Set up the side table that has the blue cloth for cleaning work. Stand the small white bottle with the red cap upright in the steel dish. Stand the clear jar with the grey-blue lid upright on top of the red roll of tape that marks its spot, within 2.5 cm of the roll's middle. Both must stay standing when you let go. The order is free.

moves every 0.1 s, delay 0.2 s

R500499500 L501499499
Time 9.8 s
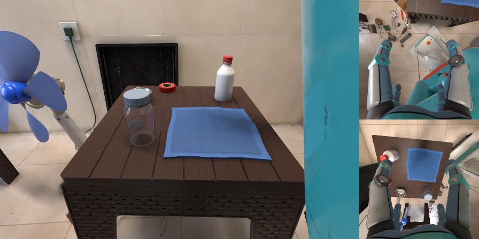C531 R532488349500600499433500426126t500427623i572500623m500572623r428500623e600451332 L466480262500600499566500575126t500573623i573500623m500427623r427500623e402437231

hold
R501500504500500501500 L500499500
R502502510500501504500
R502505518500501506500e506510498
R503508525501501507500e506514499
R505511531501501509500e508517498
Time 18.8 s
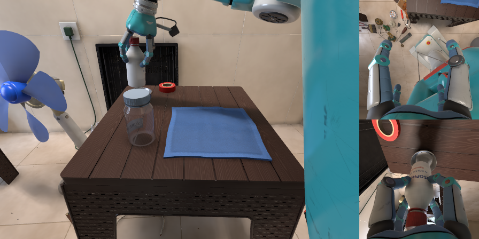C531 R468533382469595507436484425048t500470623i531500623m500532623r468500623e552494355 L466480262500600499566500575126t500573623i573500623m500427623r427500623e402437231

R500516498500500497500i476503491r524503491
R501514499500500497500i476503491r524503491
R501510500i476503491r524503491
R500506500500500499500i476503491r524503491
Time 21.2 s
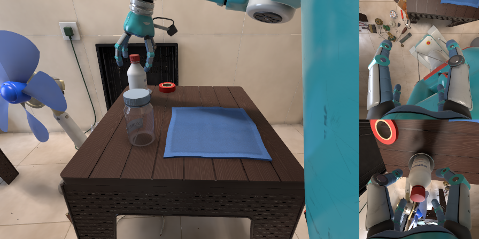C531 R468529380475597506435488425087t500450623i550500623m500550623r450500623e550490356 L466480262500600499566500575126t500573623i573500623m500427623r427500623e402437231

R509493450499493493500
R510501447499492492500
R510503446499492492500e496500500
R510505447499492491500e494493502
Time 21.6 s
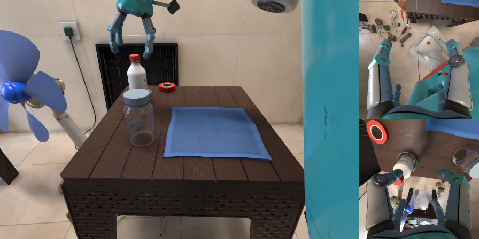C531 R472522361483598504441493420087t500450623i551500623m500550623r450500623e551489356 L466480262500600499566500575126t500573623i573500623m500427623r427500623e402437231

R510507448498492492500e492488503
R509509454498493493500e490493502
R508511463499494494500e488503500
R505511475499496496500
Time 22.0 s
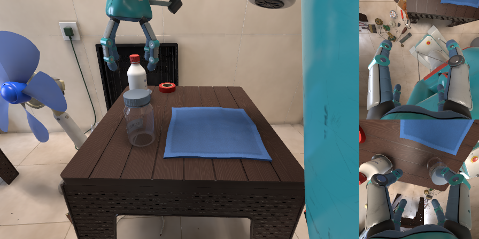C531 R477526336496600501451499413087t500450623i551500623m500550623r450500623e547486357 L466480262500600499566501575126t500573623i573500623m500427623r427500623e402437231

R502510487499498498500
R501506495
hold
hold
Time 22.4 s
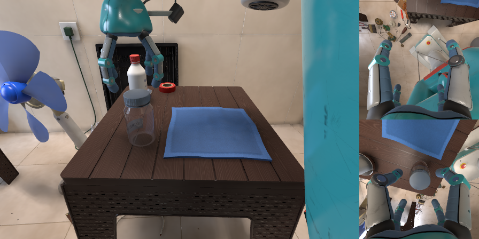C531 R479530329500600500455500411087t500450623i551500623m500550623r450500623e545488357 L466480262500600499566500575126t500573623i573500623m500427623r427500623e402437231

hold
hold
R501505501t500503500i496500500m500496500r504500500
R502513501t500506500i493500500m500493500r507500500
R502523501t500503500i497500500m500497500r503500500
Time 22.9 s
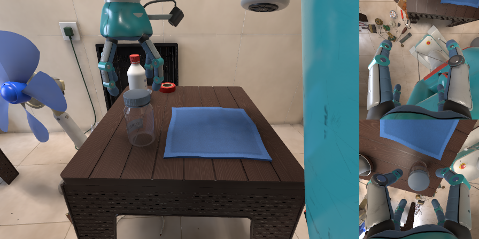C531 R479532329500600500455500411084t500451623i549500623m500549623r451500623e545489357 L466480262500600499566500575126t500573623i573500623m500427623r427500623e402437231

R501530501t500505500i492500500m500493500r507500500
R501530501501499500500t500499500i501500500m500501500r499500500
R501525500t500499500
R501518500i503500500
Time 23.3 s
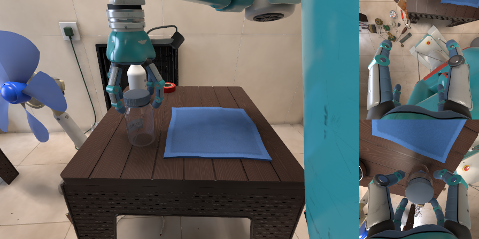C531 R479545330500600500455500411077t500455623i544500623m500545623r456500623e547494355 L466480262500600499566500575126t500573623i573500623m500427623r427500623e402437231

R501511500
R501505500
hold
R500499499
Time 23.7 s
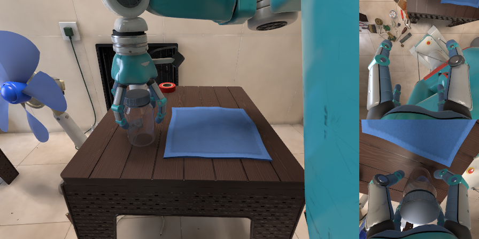C531 R480549330500600500455500411080t500454623i546500623m500546623r454500623e548497354 L466480262500600499566500575126t500573623i573500623m500427623r427500623e402437231

R500498499
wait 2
Rt500505500i495500500m500495500r505500500
hold
Rt500505500i495500500m500495500r505500500
Rt500505500i495500500m500495500r505500500
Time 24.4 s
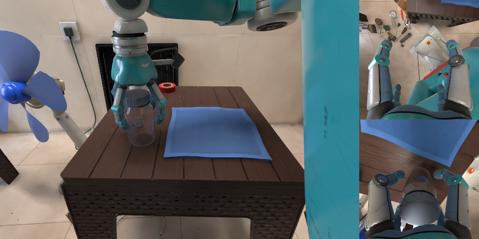C531 R479549330500600500455500411076t500456623i544500623m500545623r455500623e548497354 L466480262500600499566500575126t500573623i573500623m500427623r427500623e402437231

Rt500505500i495500500m500495500r505500500
Rt500505500i495500500m500495500r505500500
Rt500505500i495500500m500495500r505500500
Rt500505500i495500500m500495500r505500500
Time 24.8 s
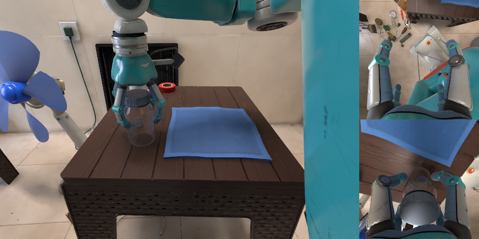C531 R479549330500600500455500411063t500463623i538500623m500538623r462500623e548497354 L466480262500600499566500575126t500573623i573500623m500427623r427500623e402437231

Rt500502500i495500500m500498500r505500500
Rt500503499i496500499m500495499r505500499
Rt500508498i488500497m500487497r512500497
Rt500514496i481500494m500479494r520500494
R500494500t500515495i479500493m500478493r521500493
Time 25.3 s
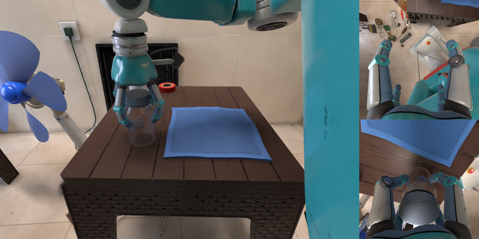C531 R479549330500600500455500411057t500465623i535500623m500536623r465500623e548497354 L466480262500600499566500575126t500573623i573500623m500427623r427500623e402437231

R500486500
R503477509i480500494
R508472523
R513475536
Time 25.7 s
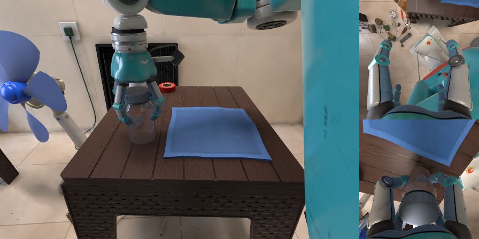C531 R479546330500600500455500411055t500467623i534500623m500535623r466500623e548494355 L466480262500600499566500575126t500573623i573500623m500427623r427500623e402437231

R516483545
R518490551
R517494553
R514496552
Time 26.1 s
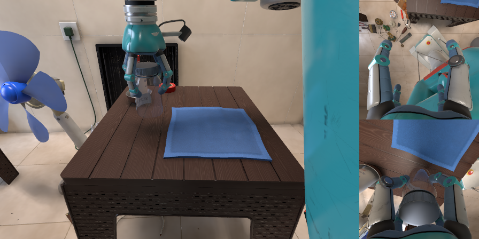C531 R485537347500600500455500411055t500467623i534500623m500535623r466500623e558485356 L466480262500600499566500575126t500573623i573500623m500427623r427500623e402437231

R511496553
R508496554
R505496554
R502497554
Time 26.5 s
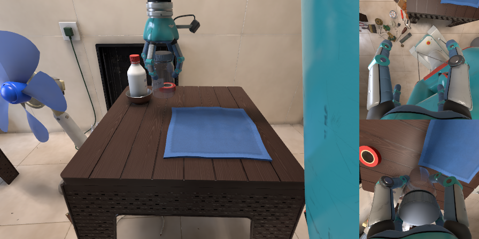C531 R490536373500600500455500411055t500467623i534500623m500535623r466500623e561481356 L466480262500600499566500575126t500573623i573500623m500427623r427500623e402437231

R499497554
R498499550500501499500
R498501546
R499505535501500500500
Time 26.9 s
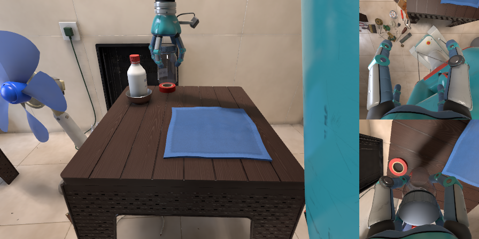C531 R490536396500600499455499411055t500467623i534500623m500535623r466500623e551483357 L466480262500600499566500575126t500573623i573500623m500427623r427500623e402437231

R500507521
R500506510
hold
hold
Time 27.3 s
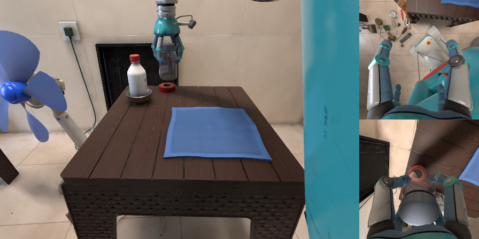C531 R490539407500600500455500411055t500467623i534500623m500535623r466500623e543484358 L466480262500600499566500575126t500573623i573500623m500427623r427500623e402437231

hold
hold
R499503499
R497508498
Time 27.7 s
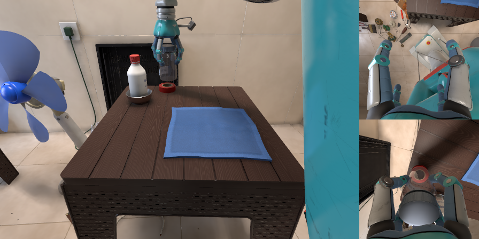C531 R489539407500600500455500411055t500467623i534500623m500535623r466500623e543484358 L466480262500600499566500575126t500573623i573500623m500427623r427500623e402437231

R498510498
R499509499
R500507500
R500504500
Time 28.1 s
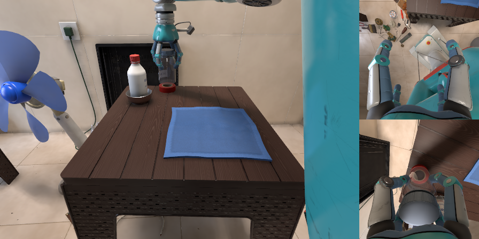C531 R488544407500600500455500411055t500467623i534500623m500535623r466500623e542486357 L466480262500600499566500575126t500573623i573500623m500427623r427500623e402437231

R501501500
hold
hold
hold
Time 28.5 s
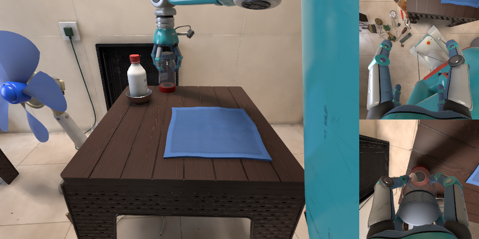C531 R489545407500600500455500411056t500466623i535500623m500535623r465500623e541487357 L466480262500600499566500575126t500573623i573500623m500427623r427500623e402437231

Rt500507498i490500497m500489497r510500497
Rt500501500i499500500m500499500r501500500
R500497499t500499500i501500500m500501500r499500500
Rt500497500i502500500m500503500r498500500
R500498500t500497500i503500500m500503500r497500500
R500497500t500492500i508500500m500507500r492500500
R500492500t500485500i515500500m500515500r485500500
R501483499t500478500i522500500m500521500r478500500
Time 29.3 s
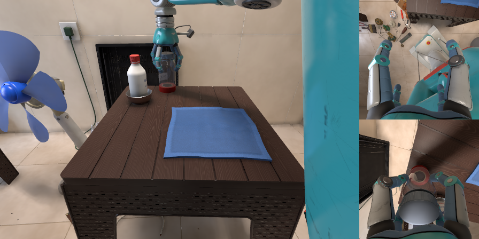C531 R489545407500600500455500411063t500463623i538500623m500539623r462500623e541487357 L466480262500600499566500575126t500573623i573500623m500427623r427500623e402437231

R501470499t500481500i519500500m500519500r481500500
R501460497
R504455490
R509457482e522479501
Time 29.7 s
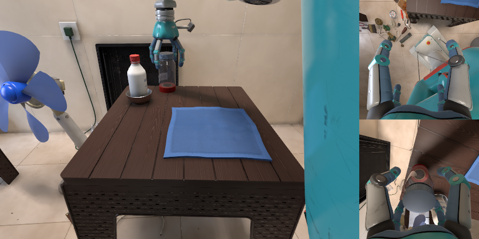C531 R489536407500600500455500411106t500440623i559500623m500560624r441500624e543482358 L466480262500600499566500575126t500573623i573500623m500427623r427500623e402437231

R512467475
R512479473i501500500
R510489478
R507494485
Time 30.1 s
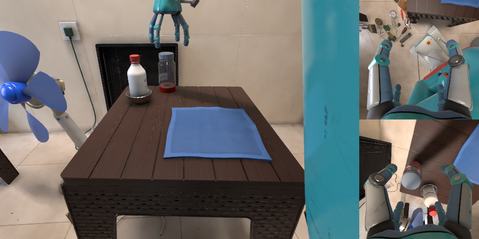C531 R492521399500600501455501411112t500438623i562500623m500562624r438500623e553475358 L466480262500600499566500575126t500573623i573500623m500427623r427500623e402437231

R504497492
R502498497
hold
hold
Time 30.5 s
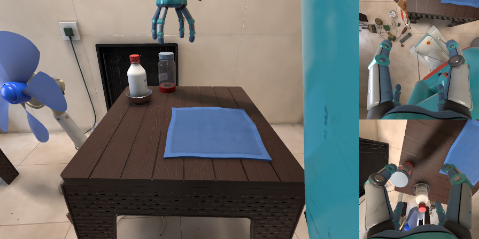C531 R495519393500600500455500411112t500437623i563500623m500563624r438500623e557474357 L466480262500600499566500575126t500573623i573500623m500427623r427500623e402437231

hold
hold
R500499500
hold
R500498500
R500498500
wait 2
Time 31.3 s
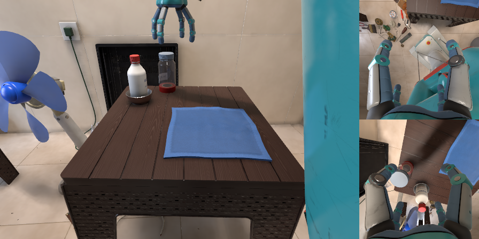C531 R495519393500600500455500411112t500437623i563500623m500563624r438500623e557474357 L466480262500600499566500575126t500573623i573500623m500427623r427500623e402437231

hold
hold
hold
hold
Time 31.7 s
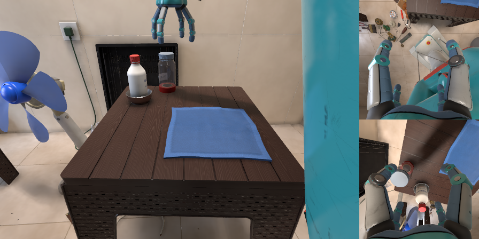C531 R495519393500600500455500411112t500437623i563500623m500563624r438500623e557474357 L466480262500600499566500575126t500573623i573500623m500427623r427500623e402437231

hold
hold
hold
hold
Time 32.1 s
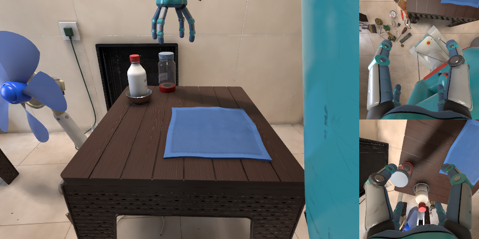C531 R495519393500600500455500411112t500437623i563500623m500563624r438500623e557474357 L466480262500600499566500575126t500573623i573500623m500427623r427500623e402437231

done
